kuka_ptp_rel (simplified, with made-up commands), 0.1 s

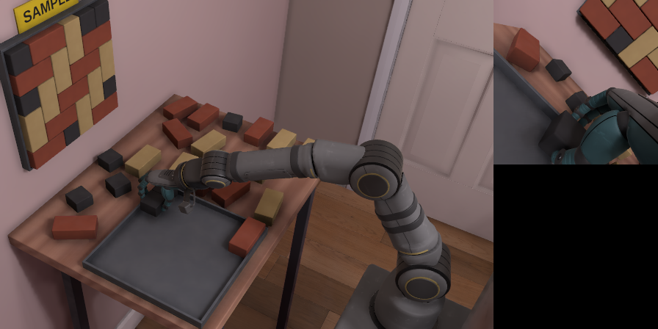R joints -15 26 -1 88 -28 17 35, 637 127 29, 25 2 -97, 97 3 25, 40, tips 13 13 105, 18 65 105, 3 65 105. Torso joints 358. Base. Camera 56 836 940, 34 -67 -66, -86 -50 7

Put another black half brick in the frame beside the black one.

GRIP(25.5)
SET_thumb({thumb_x -1.0, thumb_y -13.0, thumb_z 4.0})
SET_index({index_x 0.0, index_y 8.0, index_z 2.0})
SET_middle({middle_x 0.0, middle_y 5.0, middle_z 1.0})
